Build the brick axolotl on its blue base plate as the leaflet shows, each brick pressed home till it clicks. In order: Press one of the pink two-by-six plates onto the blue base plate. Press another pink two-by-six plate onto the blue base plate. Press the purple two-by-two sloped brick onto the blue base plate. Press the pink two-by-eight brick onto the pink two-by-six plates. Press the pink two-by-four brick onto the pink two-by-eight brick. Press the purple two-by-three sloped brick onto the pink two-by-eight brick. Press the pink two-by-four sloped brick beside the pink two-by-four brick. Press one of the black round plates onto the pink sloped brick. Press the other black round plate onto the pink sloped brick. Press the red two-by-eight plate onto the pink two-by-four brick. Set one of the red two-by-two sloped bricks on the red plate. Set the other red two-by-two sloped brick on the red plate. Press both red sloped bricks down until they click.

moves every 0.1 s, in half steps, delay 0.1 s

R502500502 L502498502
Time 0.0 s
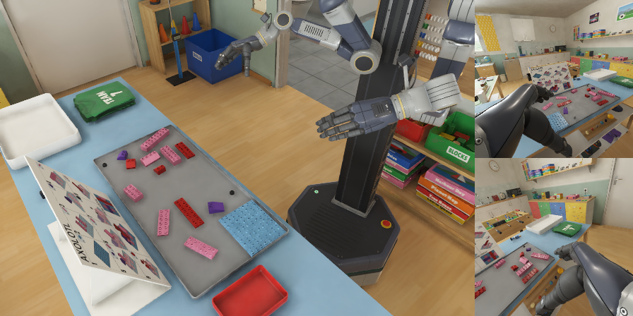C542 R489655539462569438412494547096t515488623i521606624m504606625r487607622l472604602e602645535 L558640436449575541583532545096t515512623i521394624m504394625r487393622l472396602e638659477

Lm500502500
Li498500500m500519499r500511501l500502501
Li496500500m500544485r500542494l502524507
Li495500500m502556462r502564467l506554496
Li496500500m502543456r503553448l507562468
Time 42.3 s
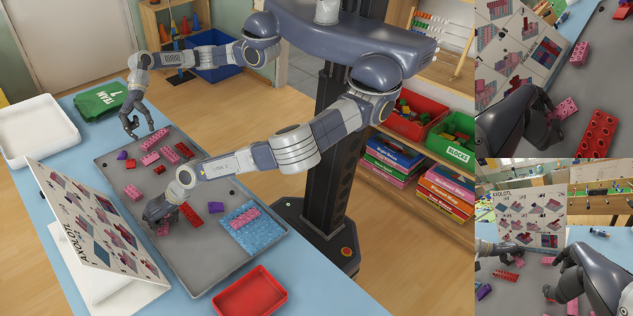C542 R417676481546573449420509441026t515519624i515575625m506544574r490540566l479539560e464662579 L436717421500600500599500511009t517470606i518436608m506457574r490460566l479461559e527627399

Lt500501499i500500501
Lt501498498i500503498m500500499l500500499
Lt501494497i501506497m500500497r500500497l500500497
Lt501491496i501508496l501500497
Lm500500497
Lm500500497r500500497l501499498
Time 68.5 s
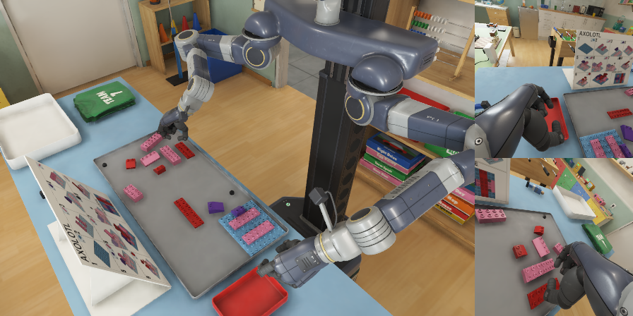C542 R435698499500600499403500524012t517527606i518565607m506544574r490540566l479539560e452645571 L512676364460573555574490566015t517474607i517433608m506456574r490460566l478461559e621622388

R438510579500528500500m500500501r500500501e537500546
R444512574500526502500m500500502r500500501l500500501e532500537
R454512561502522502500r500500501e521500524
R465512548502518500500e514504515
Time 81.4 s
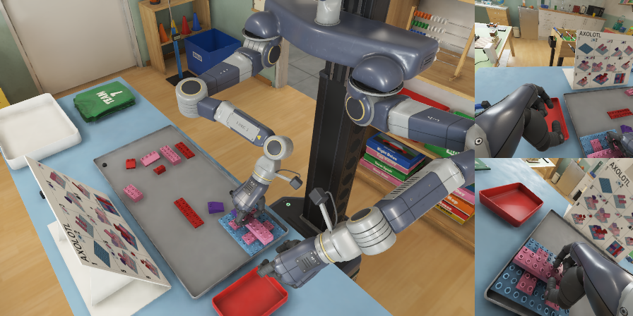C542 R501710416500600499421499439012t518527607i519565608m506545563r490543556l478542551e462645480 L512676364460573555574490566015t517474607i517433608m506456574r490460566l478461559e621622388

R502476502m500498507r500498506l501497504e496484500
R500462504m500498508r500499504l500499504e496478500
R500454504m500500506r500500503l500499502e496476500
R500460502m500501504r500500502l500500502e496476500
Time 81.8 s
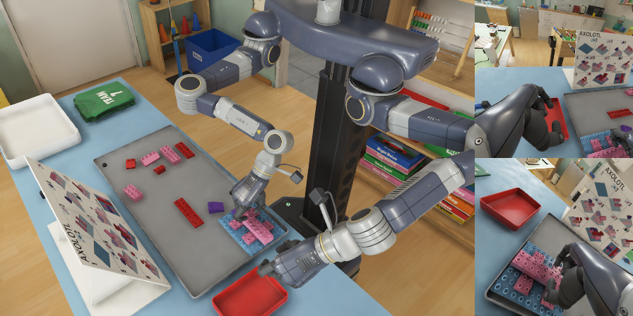C542 R502704416500600499421499439014t518526607i518568608m506543571r490541561l478540555e461642480 L512676364460573555574490566015t517474607i517433608m506456574r490460566l478461559e621622388

R500472502r500500502e498486500
R500484502r500500502l501500502
Rm500500501r500500502
Rr500500502l501500502
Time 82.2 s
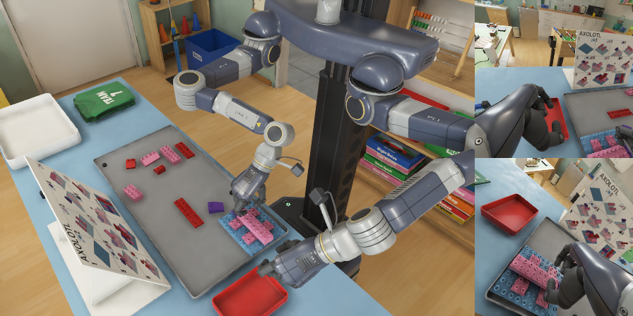C542 R502699416500600499421499439015t518526607i518568608m506544574r490541564l479539558e461638480 L512676364460573555574490566015t517474607i517433608m506456574r490460566l478461559e621622388

Rr500500502
hold
Rt500498504i499504506l500500501
Rt500488513i497515514
Rt499475517i497529516
Rt499467512i499532509
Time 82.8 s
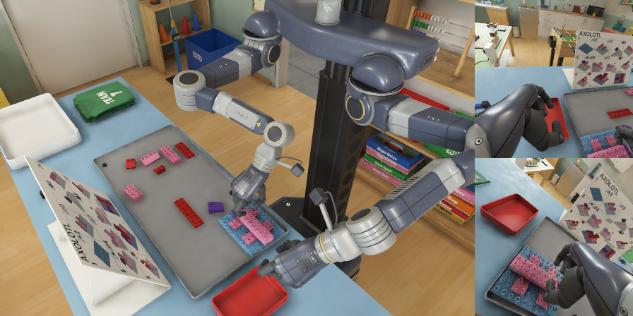C542 R502699416500600499421499439020t518523612i516573615m506544574r490541566l479539559e461638480 L512676364460573555574490566015t517474607i517433608m506456574r490460566l478461559e621622388

Rt500474504r500499500
Rt499486499i501509498
Rt498494499
hold
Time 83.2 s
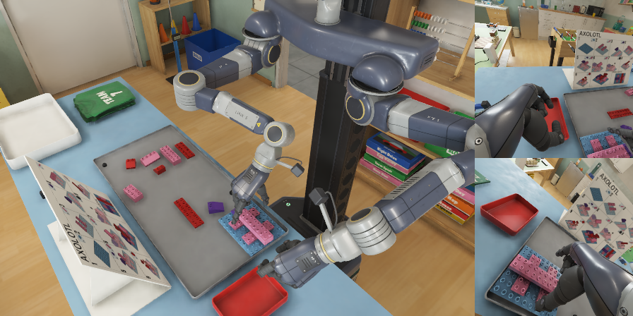C542 R502699416500600499421499439069t517490624i515605624m506544574r490540566l479539560e461638480 L512676364460573555574490566015t517474607i517433608m506456574r490460566l478461559e621622388

hold
hold
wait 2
R492492505t500507501i500499500
R479484510500498500500t500515501i500490500
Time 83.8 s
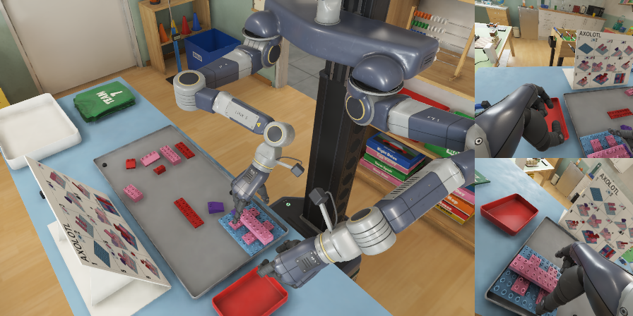C542 R501699416500600499421499439069t515488623i515601625m506544574r490540566l479539560e460638480 L512676364460573555574490566015t517474607i517433608m506456574r490460566l478461559e621622388

R454486519t500516501i500490500
R431490528500496500500t500513500e452486559
R413492535500494498500t500513500i500492499e446488578
R404494538500494500500t500514500i500489500e447488588
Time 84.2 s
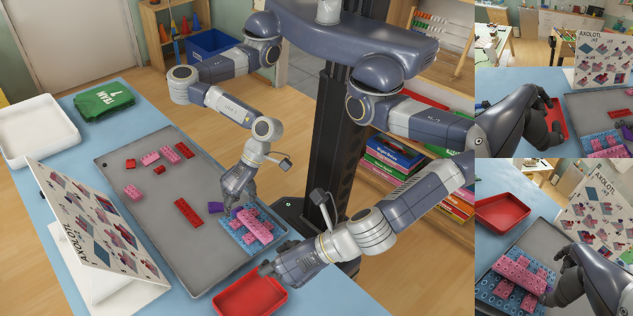C542 R492697419500600499422499438048t515504624i515590626m506544574r490540566l479539560e454636488 L512676364460573555574490566015t517474607i517433608m506456574r490460566l478461559e621622388

R402498539500496500500t500506500i500488500e455492591
R402498539500496500500t500504500i500495500e463492590
R402500539500494500500t500502500i500495500e470492594
R402502539500494500500e478498591
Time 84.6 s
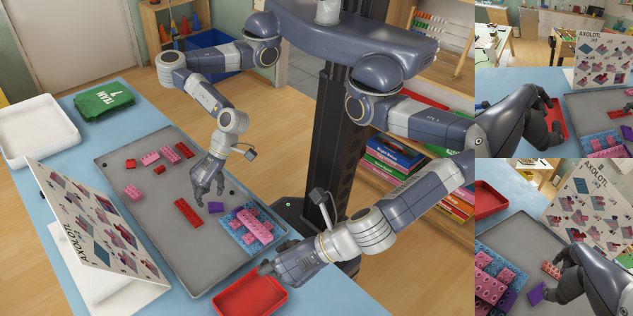C542 R470696427500600499424500435031t515515624i515579625m506544574r490540566l479539560e444634508 L512676364460573555574490566015t517474607i517433608m506456574r490460566l478461559e621622388

R402500539500496500500t500503500e483498586
R402502539500496500500t500503500i500496500e490500579
R402504539500496500500t500502500i500499500e494500575
R402504539500496500500t500503500i500496500e499502566
